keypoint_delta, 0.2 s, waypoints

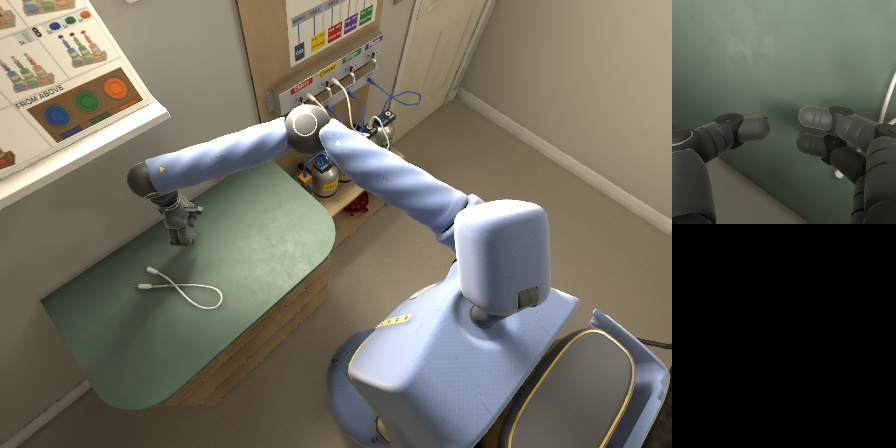R -455 1059 535, 0 100 0, -4 0 -100, 26, tips 0 -25 158, 15 23 160, -15 24 160. Base. Camera 1950, 4 88 48, 100 -5 0

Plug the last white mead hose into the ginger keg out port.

R499500499501500496501500505t500500500i500500499m500500500 B498559500
